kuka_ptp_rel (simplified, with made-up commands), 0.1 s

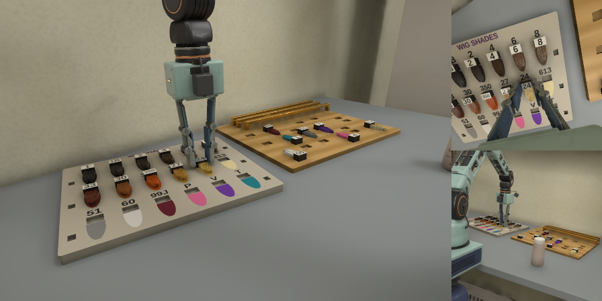R joints -15 44 -5 79 4 57 22, 604 127 43, 1 0 -100, -20 -98 0, 28. Torso joints 352. Base. Camera 155 405 275, 73 -56 -40, -62 -78 -4

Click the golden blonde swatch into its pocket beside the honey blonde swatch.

GRIP(35.3)
